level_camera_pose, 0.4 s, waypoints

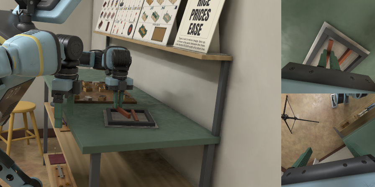R -202 292 904, 0 100 0, 5 0 100, 110. L -70 358 1337, 1 100 0, 89 -1 45, 11. Base. Camera 410, 2 22 98, 100 -8 0
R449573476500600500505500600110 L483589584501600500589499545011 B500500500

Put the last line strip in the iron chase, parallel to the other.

L482592584501600500590499544000
